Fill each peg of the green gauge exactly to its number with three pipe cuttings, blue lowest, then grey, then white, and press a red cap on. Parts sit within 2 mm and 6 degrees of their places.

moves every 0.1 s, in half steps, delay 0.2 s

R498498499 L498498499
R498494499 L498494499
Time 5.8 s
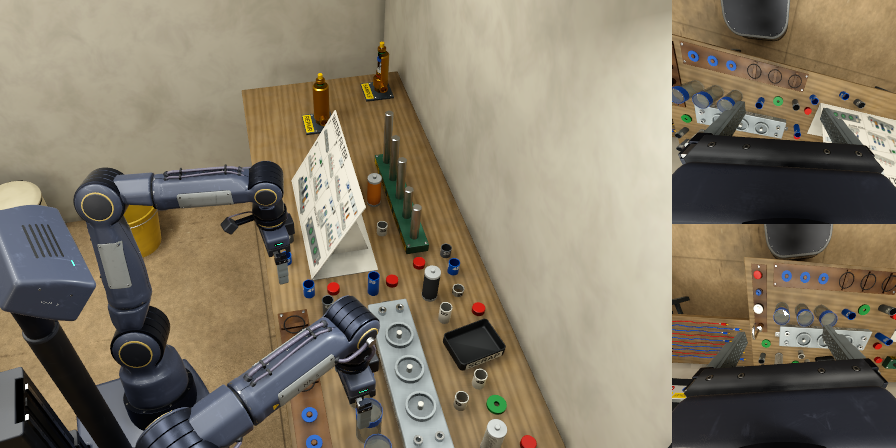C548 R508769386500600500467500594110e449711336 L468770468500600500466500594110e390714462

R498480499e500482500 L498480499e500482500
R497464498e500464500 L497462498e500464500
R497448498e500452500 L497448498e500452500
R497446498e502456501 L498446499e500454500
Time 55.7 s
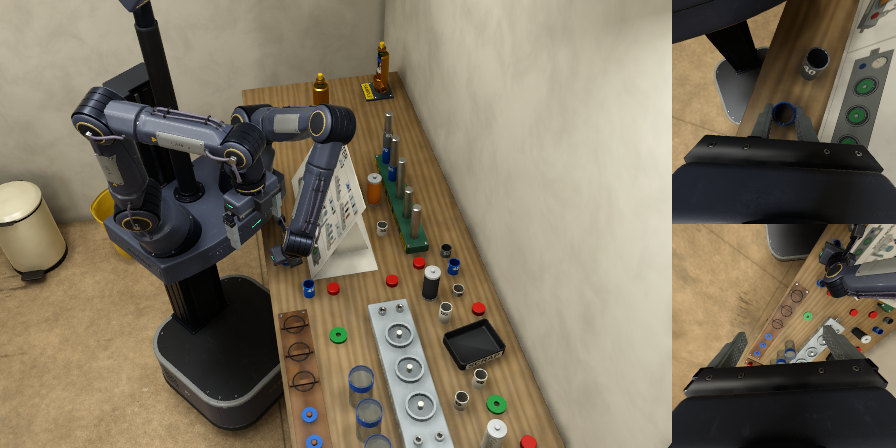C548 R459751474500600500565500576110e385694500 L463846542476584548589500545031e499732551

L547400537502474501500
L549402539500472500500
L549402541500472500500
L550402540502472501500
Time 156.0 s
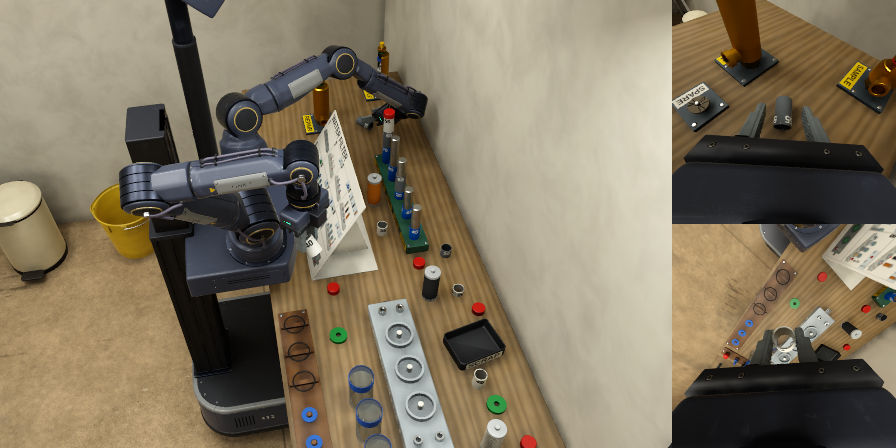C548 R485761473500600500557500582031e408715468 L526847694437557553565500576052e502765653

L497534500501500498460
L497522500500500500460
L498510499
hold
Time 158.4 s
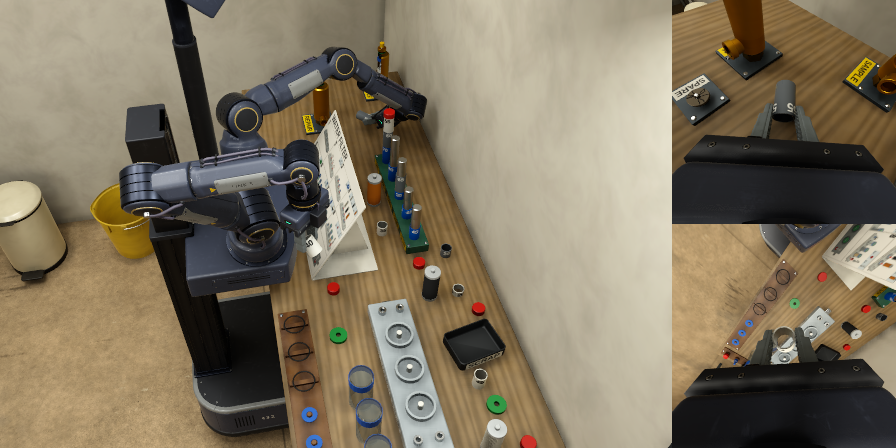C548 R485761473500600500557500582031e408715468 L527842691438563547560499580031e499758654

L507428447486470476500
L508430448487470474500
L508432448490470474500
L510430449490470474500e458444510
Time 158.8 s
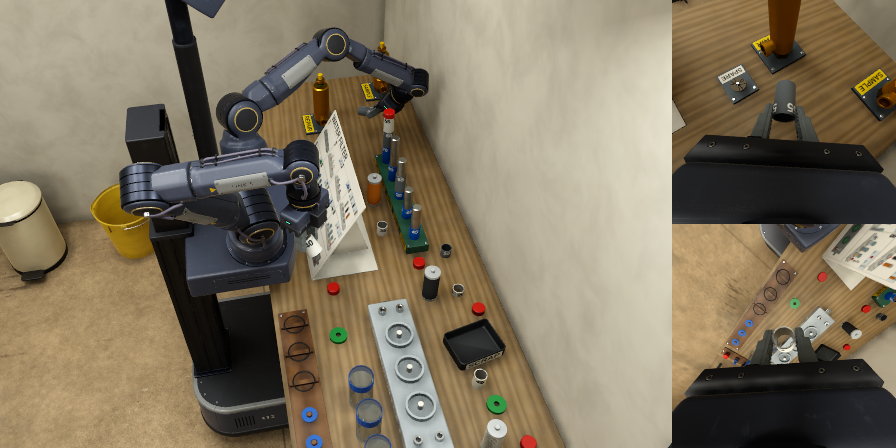C548 R485761473500600500557500582031e408715468 L528828680442576528542499591031e493744656

L510430449490470474500e457448509
L510430452493470474500e455446505
L510430452496470473500
L513428449497470472500
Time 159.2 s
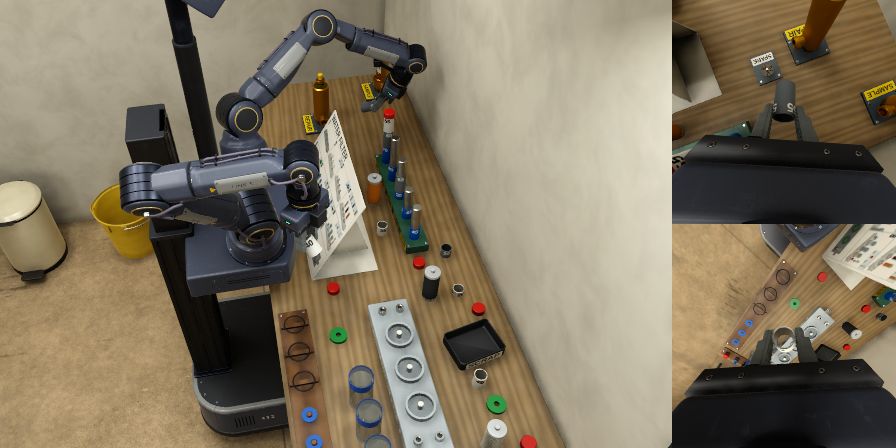C548 R485761473500600500557500582031e408715468 L531814670453588511522499598031e484733658

L511432450497470472500
L513432452498470470500
L513434454500470472500
L513436454502470471500
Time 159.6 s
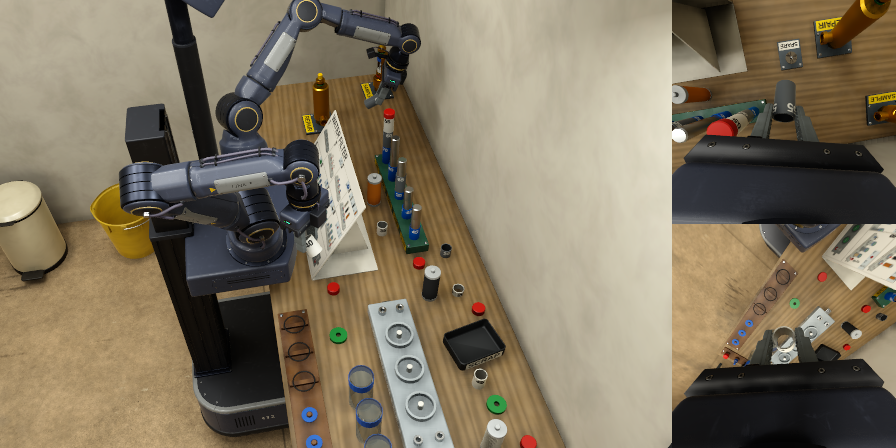C548 R485761473500600500557500582031e408715468 L533800660470595501500499600031e474721656

L513444454504470472500
L513450454506472474500
L512462456507472472500
L512474456507470472500
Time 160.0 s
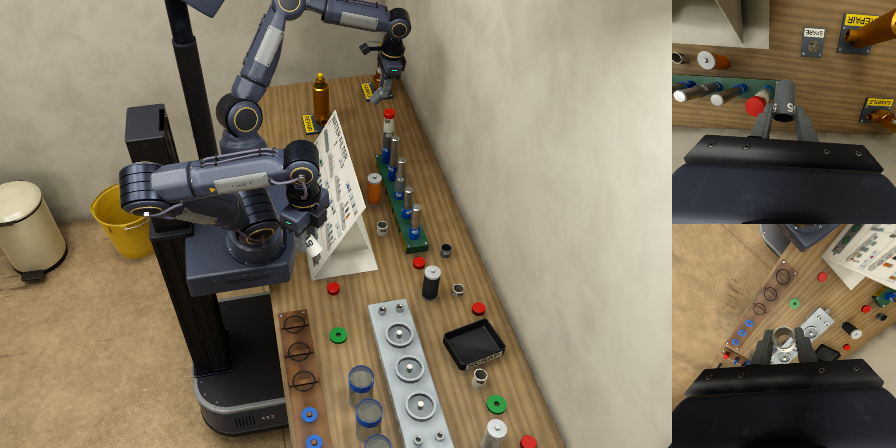C548 R485761473500600500557500582031e408715468 L536788650490599499479499598031e465712652

L511486457508470473500
L514492457510470475500
L512496459513470474500
L511498460514472476500
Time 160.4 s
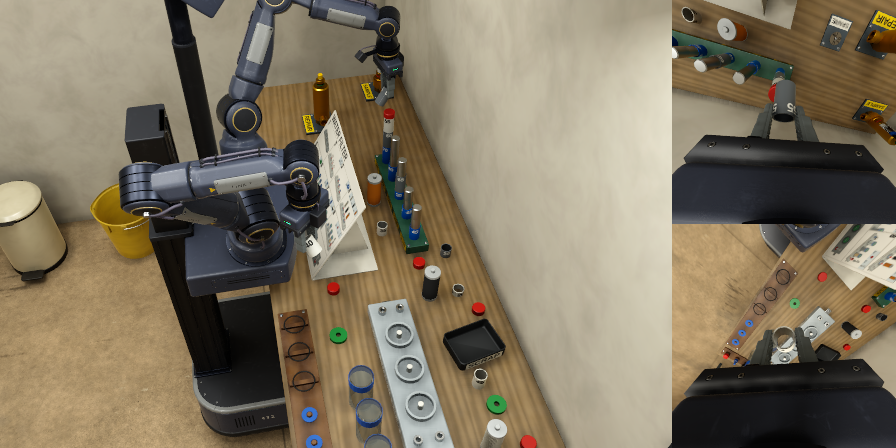C548 R485761473500600500557500582031e408715468 L539783641508600504459500591031e458706647

L510502462514472476500
L510508462516470477500
L510514462517470478500
L510520462519470479500
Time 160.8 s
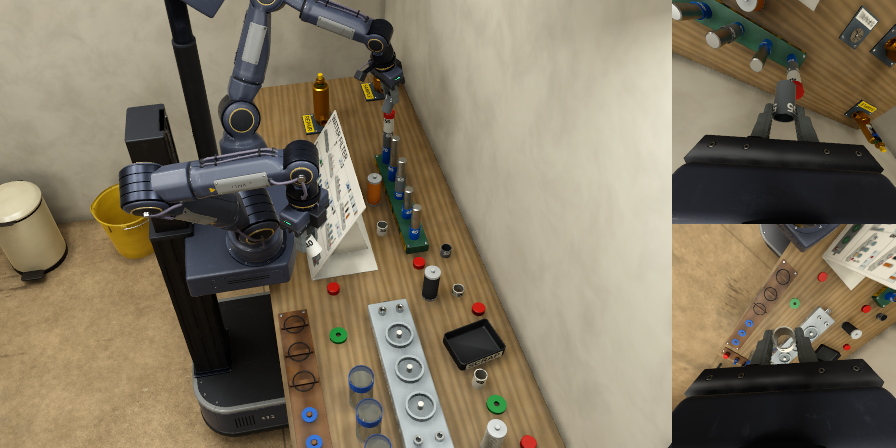C548 R485761472500600500557500582031e408715468 L542783633523596517441500581031e457702641

L510524462519470479500e538504471
L507524462519470479500
L505520468518474484500
L504516475516478487500
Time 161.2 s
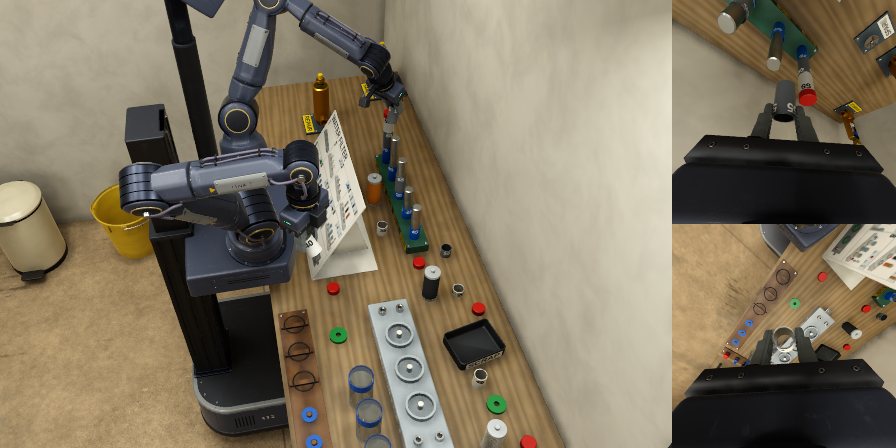C548 R485761472500600500557500582031e408715468 L544788625532588536426500567031e464703635

L502510484509486492500
hold
hold
L496498502500500500500
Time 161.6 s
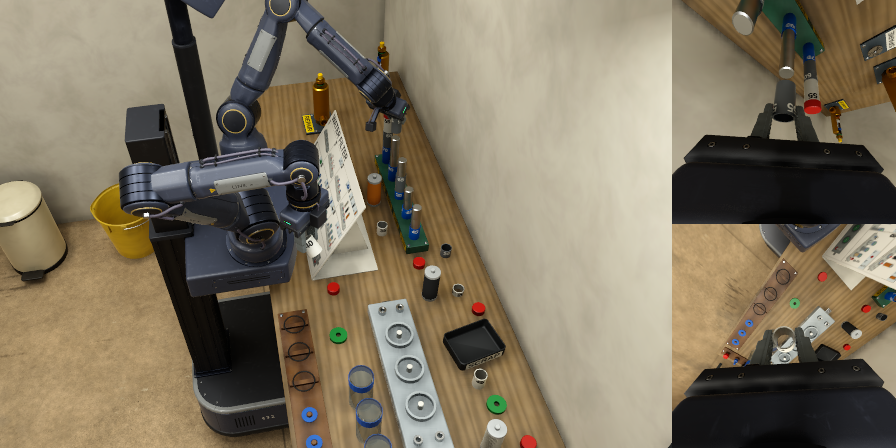C548 R486761472500600500557500582031e408715468 L545791620533582548418500557031e469704630

L497500500
L496514499
L494530498
L496534499499500502500
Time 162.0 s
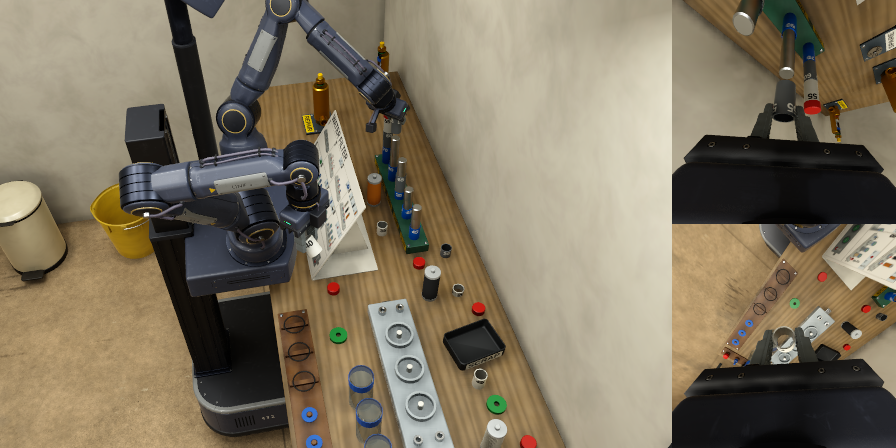C548 R485761472500600500557500582031e408715468 L545792620533582548418500557031e470704630

L497534500
L499548502
L496564502
L497578500500500500500
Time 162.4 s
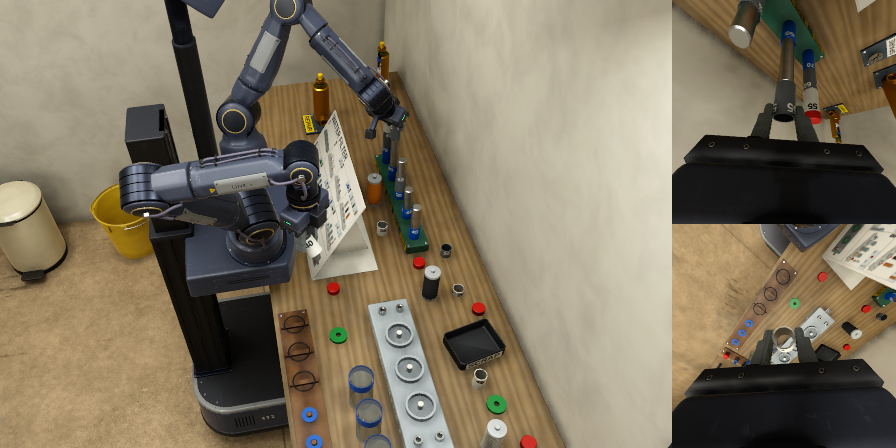C548 R485761472500600500557500582031e408715468 L545799620532582547417500556031e474706629

L496580499
L497580498
L495574496
L494552498e532528498
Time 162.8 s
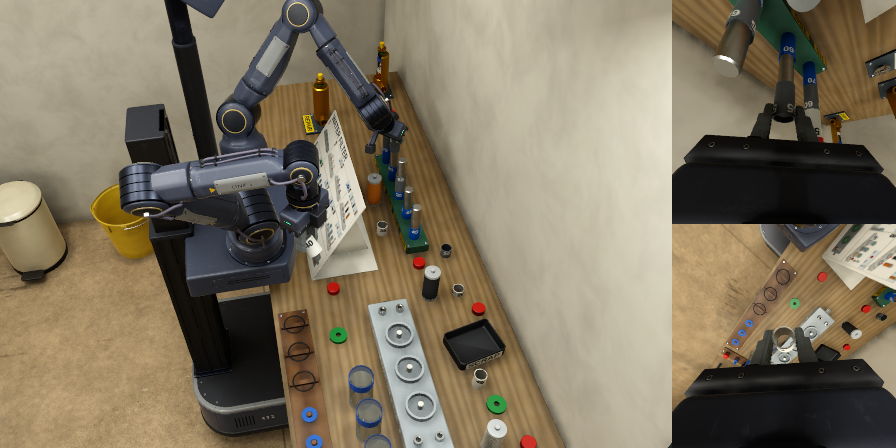C548 R486761472500600500557500582031e408715468 L545813621532581548417500556031e483711626

L494530498499500502521
L495512496
hold
hold
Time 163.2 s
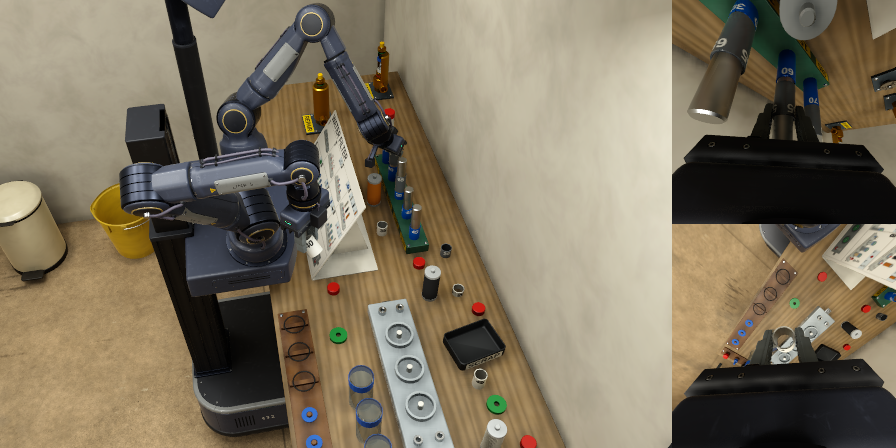C548 R486761472500600500557500582031e408715468 L545823621532581548417500556031e487715625

hold
hold
hold
hold
